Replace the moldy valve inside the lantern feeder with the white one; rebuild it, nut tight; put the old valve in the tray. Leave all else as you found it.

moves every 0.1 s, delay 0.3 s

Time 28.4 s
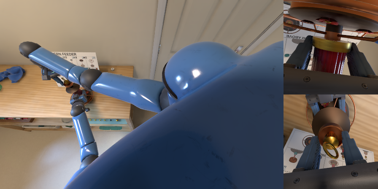C560 R374628345500600500408500462042e446583314 L373666348455538581413501451065e438647230

R500499500500555499500
R500499500501554500500
R501500500501554500500
R501499499500555500500
R500499499500555500500
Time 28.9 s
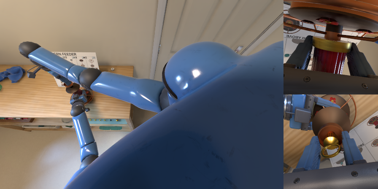C560 R374628345501600499421501561042e446582314 L373666348455538581413501451065e438647230

R500500500500551500500
R500499500501531500500
hold
R501499499500501500500
R501500499500500500473
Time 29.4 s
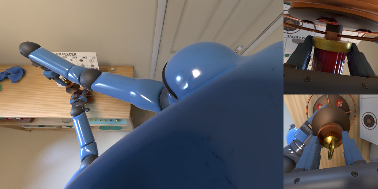C560 R374628345501600499511501599042e446583314 L373666348455538581413501451065e438647230

hold
hold
R500499500
hold
hold
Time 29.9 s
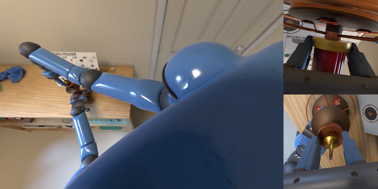C560 R374628345501600500520500598038e446583314 L373666348455538581413500452065e438647230

hold
hold
R500499499500477500500
R500499499499454500500
R500499499499446500500
R500499499499445501500
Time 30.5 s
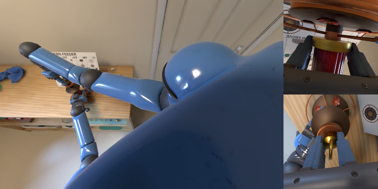C560 R374628345501600500515500599026e446583314 L373666348455538581413500451065e437647230

R500499499499445501500
R500499499499445500500
R500499498500445500500
R501499498499446500500
R501499499499446500500
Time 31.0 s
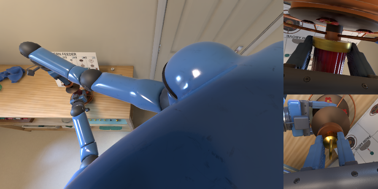C560 R374628345500600500423500564026e446583314 L373666348455538581413500451065e438647230

R501499499499445500500
R501499498500445500500
R501499498500446500500
R501499499499445500500
R501499499499445500500
